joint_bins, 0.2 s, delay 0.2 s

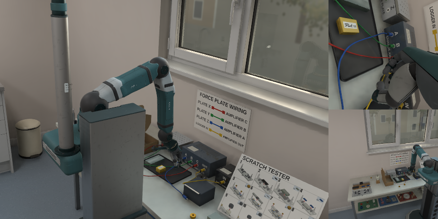R joints 92 62 114 -30 -41, 34 -480 97, -40 -6 -92, 50 -85 -16, 11, tips 17 28 106, 18 66 108, 7 43 74. Torso joints 872. Base. Camera -1092 573 1012, 72 -59 -36, -62 -79 6

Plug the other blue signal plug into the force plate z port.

136 132 136 112 145 30 128 128 128 128 128 128 128 128 128 128 128 128 128
